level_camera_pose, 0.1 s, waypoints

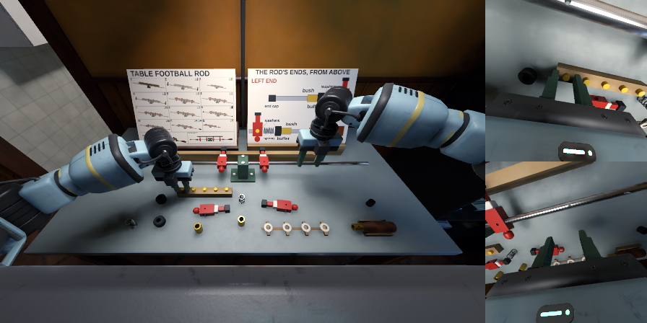R 223 398 376, 0 100 1, 100 0 0, 48. L -218 489 334, 0 100 1, 100 0 0, 28. Base. Head 0 46. Camera 1429, 0 72 69, 100 0 0
R556599344500600501600500500048 L445622333500600501600500500028 B500500500 E500500

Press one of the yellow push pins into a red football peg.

L445620333500600501600500500028 B499500500
